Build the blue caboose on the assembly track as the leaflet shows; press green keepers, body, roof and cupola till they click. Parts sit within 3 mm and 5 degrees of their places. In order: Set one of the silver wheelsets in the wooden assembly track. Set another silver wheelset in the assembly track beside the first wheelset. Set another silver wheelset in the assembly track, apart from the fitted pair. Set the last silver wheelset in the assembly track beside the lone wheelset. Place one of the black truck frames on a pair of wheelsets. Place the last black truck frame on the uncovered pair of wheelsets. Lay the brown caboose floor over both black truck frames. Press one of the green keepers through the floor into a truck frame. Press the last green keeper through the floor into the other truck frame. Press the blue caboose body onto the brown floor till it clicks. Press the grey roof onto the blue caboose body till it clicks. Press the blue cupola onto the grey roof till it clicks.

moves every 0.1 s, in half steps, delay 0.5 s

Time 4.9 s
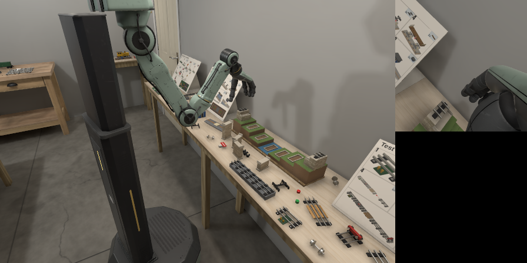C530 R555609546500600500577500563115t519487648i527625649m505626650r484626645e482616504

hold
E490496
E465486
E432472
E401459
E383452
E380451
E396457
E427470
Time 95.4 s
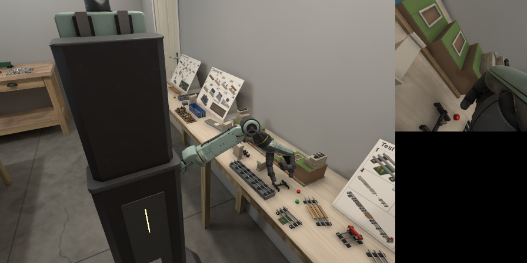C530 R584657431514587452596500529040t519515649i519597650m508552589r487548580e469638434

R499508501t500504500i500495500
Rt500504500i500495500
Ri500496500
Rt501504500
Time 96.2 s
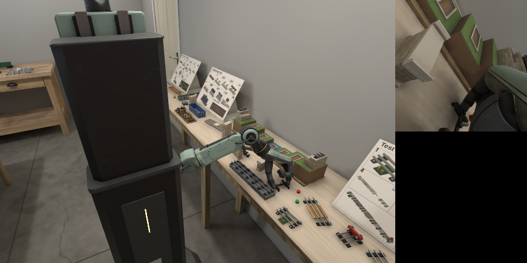C530 R584665432515586452596500529031t518520649i519589650m508552589r487548580e467639434

Rt501511499i501490499m500500496r500500496
Rt501511499i501490499m500500496r500500497
R500498500m500500496r500500497
R501488499m500500496r500501497
R501472499
R500456500m500500496r500501497
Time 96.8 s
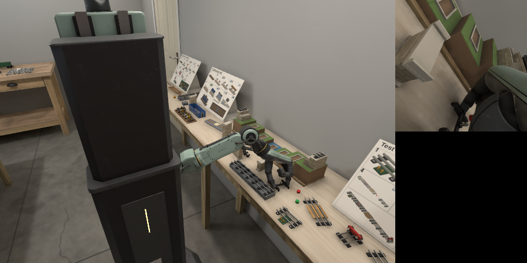C530 R584665432515586452596500529030t519522648i520588650m508553585r487548576e467639434

R496442502
R489428512m500501497r500501497
R479420522500498500500
R470418529
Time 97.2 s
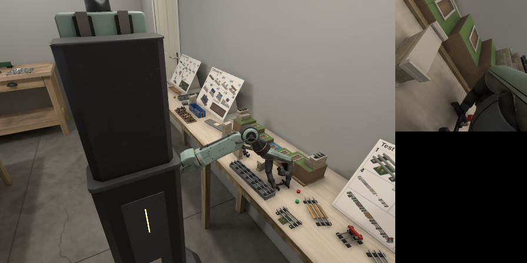C530 R585662432515586452596500529030t519522649i519588650m508553580r487549572e468638434

R467418532499498501500r500502499
R468426530
R471438528501498501500
R478452523
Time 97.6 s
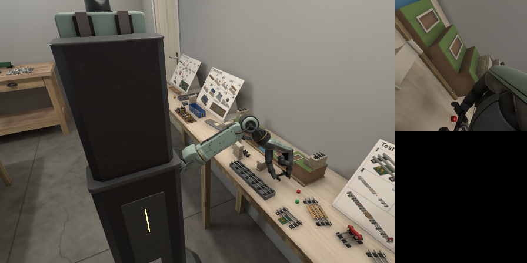C530 R582647434516586452595499530030t519522649i519589650m508553576r487550569e471637435

R483464517
R490482510499500501500
R497494503
hold
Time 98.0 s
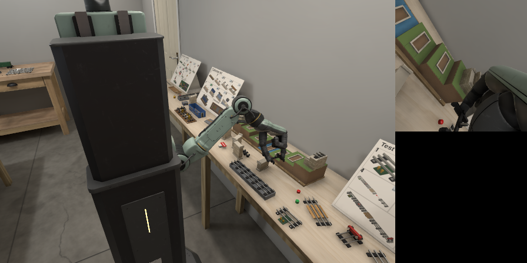C530 R575631441517586453595499532030t519522649i519589650m508554576r487552568e474635439

hold
hold
B503500500
B509500500
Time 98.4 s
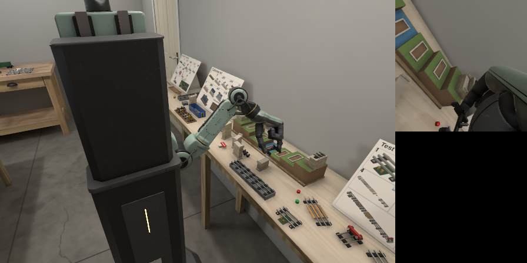C530 R573627443517586452595500532030t519522649i519589650m508554576r487552568e476634440

B516500500
B522500500
B528500499
B534500499
